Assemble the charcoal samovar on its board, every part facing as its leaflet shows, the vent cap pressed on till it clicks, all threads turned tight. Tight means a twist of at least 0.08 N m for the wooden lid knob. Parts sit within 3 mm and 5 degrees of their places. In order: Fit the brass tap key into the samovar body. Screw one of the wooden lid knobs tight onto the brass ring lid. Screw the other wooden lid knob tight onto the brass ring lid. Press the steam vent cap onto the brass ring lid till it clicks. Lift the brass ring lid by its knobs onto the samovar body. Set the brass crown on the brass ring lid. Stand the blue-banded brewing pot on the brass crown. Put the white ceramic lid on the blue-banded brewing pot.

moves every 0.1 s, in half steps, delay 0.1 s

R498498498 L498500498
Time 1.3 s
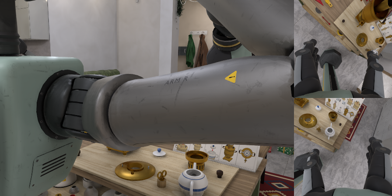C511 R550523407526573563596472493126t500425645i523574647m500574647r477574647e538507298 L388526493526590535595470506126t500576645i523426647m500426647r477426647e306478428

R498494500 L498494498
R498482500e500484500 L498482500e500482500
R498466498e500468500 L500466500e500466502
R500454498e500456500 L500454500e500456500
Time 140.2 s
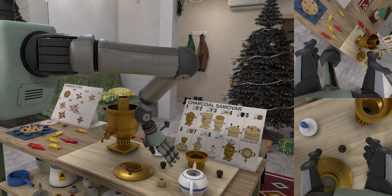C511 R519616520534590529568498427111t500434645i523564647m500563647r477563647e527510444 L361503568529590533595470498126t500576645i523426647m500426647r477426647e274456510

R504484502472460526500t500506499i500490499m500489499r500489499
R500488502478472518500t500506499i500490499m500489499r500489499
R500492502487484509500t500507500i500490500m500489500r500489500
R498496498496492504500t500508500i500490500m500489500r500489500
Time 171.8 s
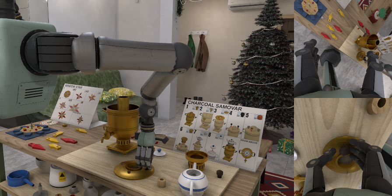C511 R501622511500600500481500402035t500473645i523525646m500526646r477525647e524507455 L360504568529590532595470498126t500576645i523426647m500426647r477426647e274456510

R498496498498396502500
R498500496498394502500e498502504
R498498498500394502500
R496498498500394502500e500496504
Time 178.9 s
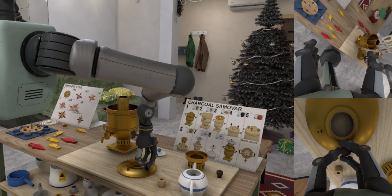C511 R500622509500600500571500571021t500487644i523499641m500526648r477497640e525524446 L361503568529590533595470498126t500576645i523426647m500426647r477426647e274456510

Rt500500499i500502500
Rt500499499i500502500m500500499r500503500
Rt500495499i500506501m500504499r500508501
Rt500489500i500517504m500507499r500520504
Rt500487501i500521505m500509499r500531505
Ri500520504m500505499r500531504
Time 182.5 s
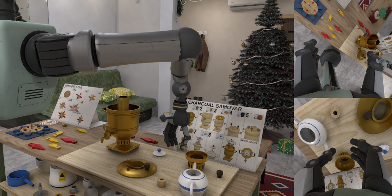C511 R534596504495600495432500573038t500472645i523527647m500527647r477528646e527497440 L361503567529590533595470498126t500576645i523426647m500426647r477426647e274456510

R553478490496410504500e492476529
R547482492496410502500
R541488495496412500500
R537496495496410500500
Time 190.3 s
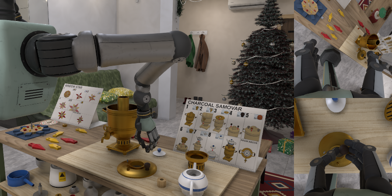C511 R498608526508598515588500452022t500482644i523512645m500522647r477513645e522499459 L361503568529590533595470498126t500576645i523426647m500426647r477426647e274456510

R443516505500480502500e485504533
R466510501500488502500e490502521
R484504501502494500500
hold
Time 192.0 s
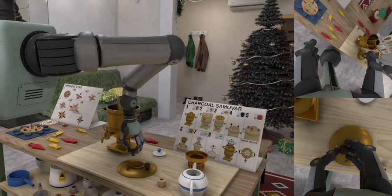C511 R484612527506599516595500468022t500482644i523512645m500522647r477513645e519501467 L360503568529590533595470498126t500576645i523426647m500426647r477426647e274456510

R486504501498500498500
R482506501496500498500
R478508500
R476510500496500500500
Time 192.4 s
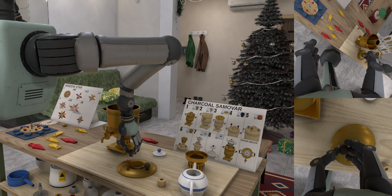C511 R480614528506599514595498469022t500482644i523512645m500522647r477513645e517502471 L360503568529590533595470498126t500576645i523426647m500426647r477426647e274456510

R482512501
R488512501498500498500
R494512500
R498510498
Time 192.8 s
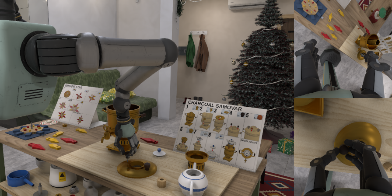C511 R477617528508599512595497469022t500482644i523512645m500522647r477513645e514504475 L360503568529590533595470498126t500576645i523426647m500426647r477426647e274456510

R500510496
R500512496
R500510498
R500508498
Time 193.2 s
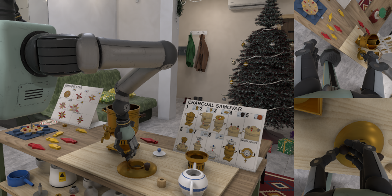C511 R477619528507599512595497469022t500482644i523512645m500522647r477513645e514505475 L360503568529590533595470498126t500576645i523426647m500426647r477426647e274456510

R500506498
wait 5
Rt500506499
hold
hold
Rt500503499m500494498
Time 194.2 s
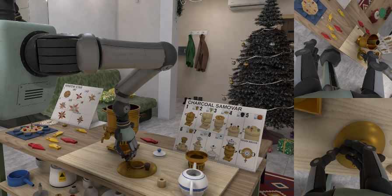C511 R477620528507599512595497469022t500481645i523512645m500521647r477513645e514506476 L360503568529590533595470498126t500576645i523426647m500426647r477426647e274456510

R500500498500502500500t500500499m500501500
Ri500501500r500501500
R500500498500500500500t500499500m500501500
Rt500499500i500502500r500502500
R500498498500498502500t500498500i500502500m500501500r500502500
R502498498496488506500t500494500i500506501m500505500r500506501
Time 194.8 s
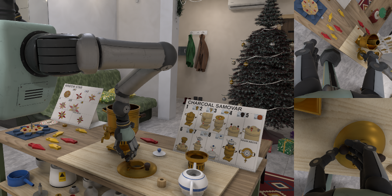C511 R477621528507599512595497468026t500480645i523514645m500523647r477514645e514506475 L360503568529590533595470498126t500576645i523426647m500426647r477426647e274456510

R504498498489478509500t500493500i500509501m500506499r500510501
R506498500483466509500i500509501m500504499r500509501
R506498502482462504500i500507501m500500499r500507500
R502498500486474501500m500498500r500504500
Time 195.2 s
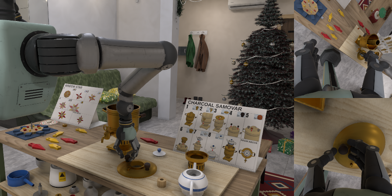C511 R478621528501600505599500484036t500474645i523521646m500528647r477522646e514505476 L360503568529590533595470498126t500576645i523426647m500426647r477426647e274456510

R500498498
hold
Ri500501500m500499500
hold
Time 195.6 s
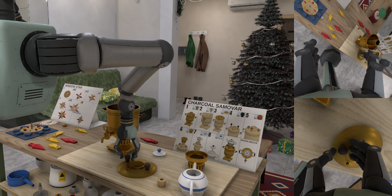C511 R478620528500600499600500495036t500473645i523525646m500526647r477525646e512504479 L360503568529590533595469498126t500576645i523426647m500426647r477426647e274456509

hold
hold
hold
hold
R500500498t500501500i500499500m500498500r500499500
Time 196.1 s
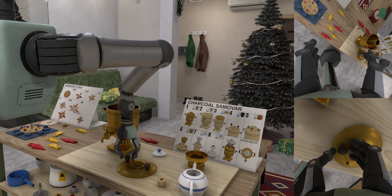C511 R478621528500600499600500495035t500473645i523525646m500526647r477525646e512504479 L360503568529590533595470498126t500576645i523426647m500426647r477426647e274456510

Rt500505500i500495500m500495500r500496500
R498500498t500508500i500492500m500491500r500492500
R496500498t500511500i500490500m500489500r500490500
R496498498t500506500i500496500m500496500r500496500
R496498498t500509497i500497499m500494498r500498499
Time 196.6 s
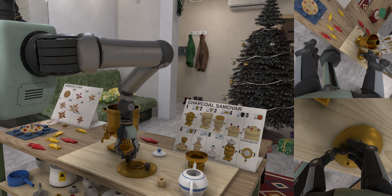C511 R478621528500600499600500495023t500479645i523517646m500520648r477518646e511505479 L360503568529590533595470498126t500576645i523426647m500426647r477426647e274456510

R496500498t500518491i500493497m500488495r500494497
R496500498500502500500t500525486i500489495m500482492r500490495
R496498500502516500500t500523488
R500498500502534500500t500523489i500492497m500476492r500492498
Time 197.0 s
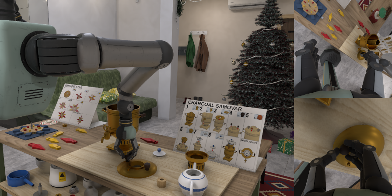C511 R477621528501600499600499493021t500485643i523509643m500523647r477510643e511505480 L360503568529590533595470498126t500576645i523426647m500426647r477426647e274456510

R502498502502564500500t500520490i500496499m500474491
R504498502502592500500t500519491
R504500502502604500500t500520491i500499500m500472491e505522492
R504500502502604500500i500499500r500499500
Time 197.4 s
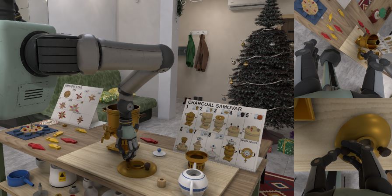C511 R477621530500600499576499435020t500486643i523504641m500524647r477505642e512509478 L360503568529590533595469498126t500576645i523426647m500426647r477426647e274456509

R504498500502604500500
R506498499504604500500t500521490i500498500m500471490r500498500
R506498499504606498500
R506498497502604498500
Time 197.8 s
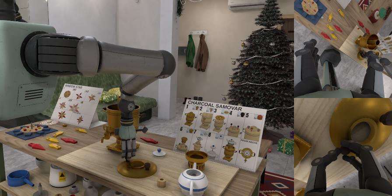C511 R478621530500600500507499400020t500486644i523502641m500524648r477503642e514515476 L360503568529590533595470498126t500576645i523426647m500426647r477426647e274456509

R506500497502604500500e503518492
R506500495502606500500t500522489i500499500m500470490r500499500
R504498494504604498500
R505500492502604498500
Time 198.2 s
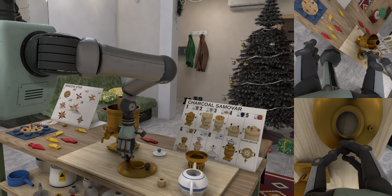C511 R480621530500600499434499425020t500486644i523501641m500524648r477502642e515519473 L360503568529590533595470498126t500576645i523426647m500426647r477426647e274456509

R503498492502604498500e502500496
R503498490502604496500t500521490e502496498
R501500490502604496500e502504494
R499500490502606498500t500520490r500501500e502500496
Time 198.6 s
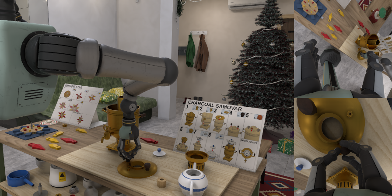C511 R480621529500600499400500494020t500486644i523501641m500524648r477502642e515520472 L360503568529590533595470498126t500576645i523426647m500426647r477426647e274456509

R499500490502604498500t500520491i500501501m500471490e500500500
R499500492502604498500t500519491m500472490e500496502
R497500492502606498500r500501501
R495500492500606498500t500518492i500501501r500501501e498506502
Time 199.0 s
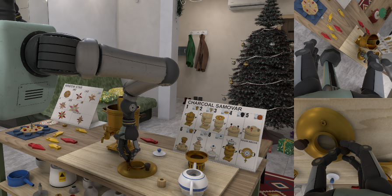C511 R480621527499600500425499566021t500486644i523502642m500524648r477503642e516520470 L360503568529590533595470498126t500576645i523426647m500426647r477426647e274456509

R495500492500604498500t500517492m500473491e498494506
R493500493500606498500i500501500r500501500e498500504
R492500495500606498500t500516492i500501500m500474491e495500508
R492500495500598498500t500512495m500480494r500501500e495498510
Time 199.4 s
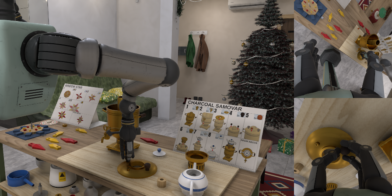C511 R479621527500600500485500599021t500485644i523503642m500524648r477504642e516520470 L360503568529590533595470498126t500576645i523426647m500426647r477426647e274456510

R494500498500560498500t500504498m500493498e495496510
R498500500500522500500t500499500m500500501
R498500502m500501500
R500500504t500499500i500501500r500501500
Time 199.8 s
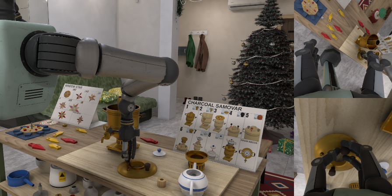C511 R478621527500600500522500598024t500484645i523503643m500526648r477504642e515519471 L360503568529590533595470498126t500576645i523426647m500426647r477426647e274456510

Ri500502500
R502498502500498500500t500498500i500504501m500503500r500503501
R502498502500484500500t500494499i500511502m500505499r500511502
R502498500500466500500t500489499i500517503m500507499r500517503
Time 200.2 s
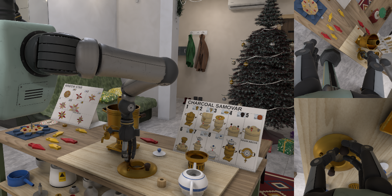C511 R478621527500600500520500598028t500481645i523506643m500527648r477506643e515519472 L360503568529590533595470498126t500576645i523426647m500426647r477426647e274456510

R502498498500436500500t500489499i500516503m500504499r500516503
R502498498498408500500t500493500i500512502m500501499r500511502
R502498498498398502500t500499500m500498499e497478510
R502498498498398502500t500501501m500497500r500503501
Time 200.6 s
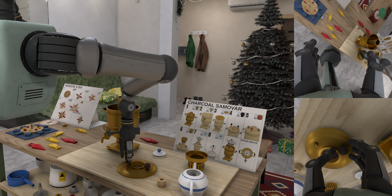C511 R479621528500600499467501594042t500471644i523523646m500531647r477523646e515517473 L360503568529590533595470498126t500576645i523426647m500426647r477426647e274456510

R502498500500394502500m500497500
R502500500500394502500m500497500e495476512
R502498500498396500500m500497500
R502498498498396500500i500501500
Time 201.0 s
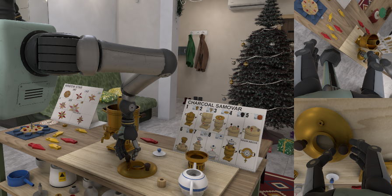C511 R479621528500600500406500534037t500472645i523525646m500527647r477525647e514511476 L360503568529590533595470498126t500576645i523426647m500426647r477426647e273456510

R500498498498394502500e493474511
R500498500498396502500
R500498500498396502500
R500498500500396502500
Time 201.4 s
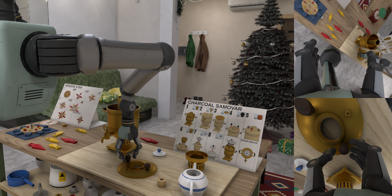C511 R479621529500600499410500457036t500472645i523526646m500526647r477525647e512506479 L360503568529590533595470498126t500576645i523426647m500426647r477426647e274456509

R500498500500394502500e496492506
R498498498498394500500e500502504
R498500498498396500500e500502504
R498500498498396502500e500504502
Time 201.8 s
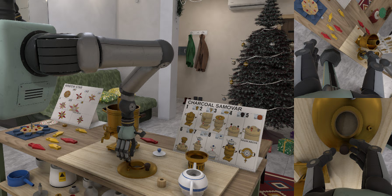C511 R479621529500600499467500405036t500472645i523526646m500526647r477525647e511504479 L360503568529590533595470498126t500576645i523426647m500426647r477426647e274456510

R498498498498396502500e500500502
R498498496500396502500
R498500496500396502500e500500500
R498498498498394500500e500504502
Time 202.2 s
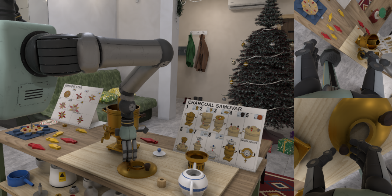C511 R478621529500600500534500406036t500472645i523526646m500526647r477525647e511504480 L360503568529590533595470498126t500576645i523426647m500426647r477426647e274456510

R498498496498394500500e502504500
R498498496498396502500e500498502
R498500496498396502500e502502500
R500500498500402502500
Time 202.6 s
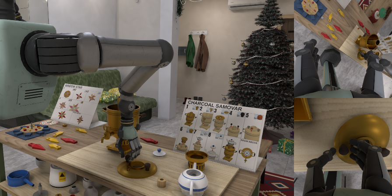C511 R478621529500600499595500468036t500472645i523526646m500526647r477525647e511504480 L360503568529590533595470498126t500576645i523426647m500426647r477426647e273456510

R500500496500440502500
R500496498500478500500
hold
hold
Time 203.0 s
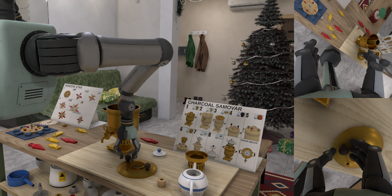C511 R478621528500600500600500495036t500472645i523526646m500526647r477525647e511503480 L360503568529590533595470498126t500576645i523426647m500426647r477426647e274456510

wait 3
R502500494t500504500i500497500m500497500r500496500
R503500492500502500500t500508500i500493500m500493500r500493500
Rt500511500i500490500m500490500r500490500
R498498498500500500500t500511500i500489500m500489500r500494500
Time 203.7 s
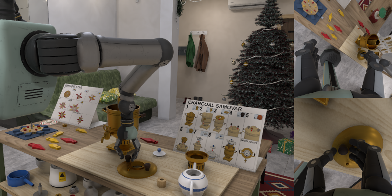C511 R478621528500600500600500494031t500475645i523523646m500524647r477522647e511503480 L360503568529590533595470498126t500576645i523426647m500426647r477426647e274456510

R496498498t500501500i500495500m500500499r500494500
R496498498i500495500m500500499r500495500
R496500500t500512495i500497498m500491497r500495498
R496500500500502500500t500523490i500491497m500484496r500491496
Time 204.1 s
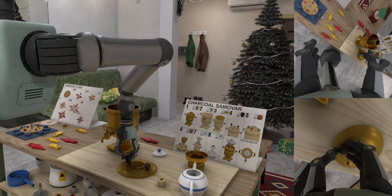C511 R478621528500600499600500494025t500480646i523514647m500522647r477514647e511503480 L360503568529590533595470498126t500576645i523426647m500426647r477426647e274456510

R496498500502516500500t500530484i500488494m500479493r500487493
R498498500502534500500t500527486m500477492r500490495
R502498500502564500500t500524487i500494497m500474491
R504500502502590500500r500498500
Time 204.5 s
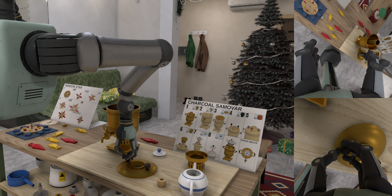C511 R477621528500600500598500482020t500487643i523503641m500525648r477502641e511504480 L360503568529590533595469498126t500576645i523426647m500426647r477426647e274456510

R506500502502604500500t500522488i500499500m500471490
R504500500502604500500t500522489
R506498500502606500500
R506498499502606500500t500521490i500500501m500472491
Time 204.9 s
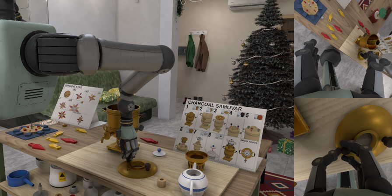C511 R478621529500600499562499421020t500487643i523501641m500525648r477501641e513510478 L360503568529590533595470498126t500576645i523426647m500426647r477426647e274456510

R506500499502604498500t500520490i500501501r500501501
R506500497502604498500t500519491m500473491e505522488
R506498497504604498500t500517492i500502501m500474492r500502501
R504498494504604498500t500516492r500502501
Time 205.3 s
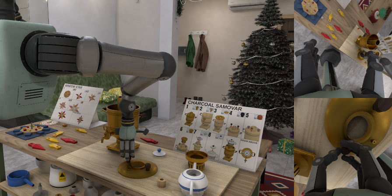C511 R479621530500600499478499403020t500487644i523502642m500525648r477501642e514516474 L360503568529590533595469498126t500576645i523426647m500426647r477426647e274456510

R504498494502606498500t500515493i500503501m500475492r500502501
R505500492502604498500t500515493m500476492r500502501e503518490
R503500492504604498500e505508490
R503500492502604498500t500514494m500477493e505498492
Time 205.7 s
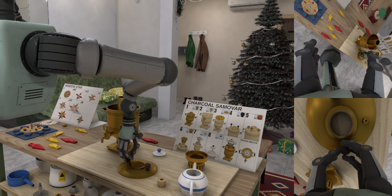C511 R481621529500600499415499447021t500486644i523504643m500525648r477503643e515520472 L360503568529590533595470498126t500576645i523426647m500426647r477426647e274456510

R501498490502606498500t500514493r500501500e502504494
R499500490502604498500e502500496
R499500490502604498500e502496498
R499500490500606498500t500517492i500499500m500477493r500499500e500506498
